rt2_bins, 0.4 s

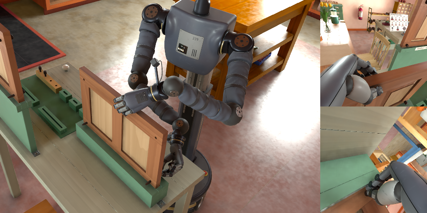R 606 168 102, 96 -26 -14, 14 81 -57, 0, tips 16 41 124, 24 48 125, 6 45 123, -10 43 56, -22 42 51. L 600 -40 380, -20 -68 -70, -94 33 -6, 18, tips 17 -31 124, 22 -65 126, 4 -64 124, -13 -62 121, -27 -60 109. Base. Camera 1398 511 1194, -69 -33 -65, -51 86 10

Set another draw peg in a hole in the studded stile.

0 124 130 128 128 128 128 255 128 127 129 128 129 129 128 128 128 128 128 129 128 127 129 128 128 128 128 128 128 246 128 128 128 128 128 128 128 128 128 128 128 128 128 128 128 128 128 128
